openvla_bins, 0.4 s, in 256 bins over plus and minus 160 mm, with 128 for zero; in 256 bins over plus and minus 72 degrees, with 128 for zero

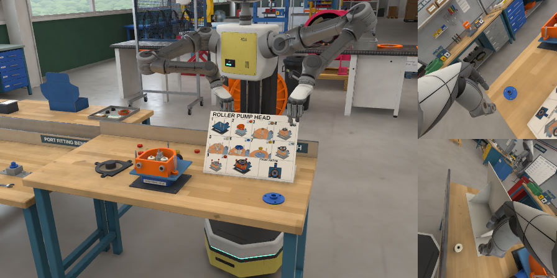R 92 -123 1935, 2 93 36, 56 28 -78, 28, tips 14 20 134, 16 82 135, 7 47 80, -11 44 71. L 343 -74 1519, 2 93 35, 58 -30 76, 23, tips 14 -23 134, 16 -78 135, 7 -47 80, -11 -43 71. Base. Camera 1638, -2 -93 -35

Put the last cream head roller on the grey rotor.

138 193 164 127 105 119 69 128 128 128 128 128 128 128 128 128 128 128 128 128 128 128 128 128 128 58 128 128 128 128 128 128 128 128 128 128 128 128 128 128 128
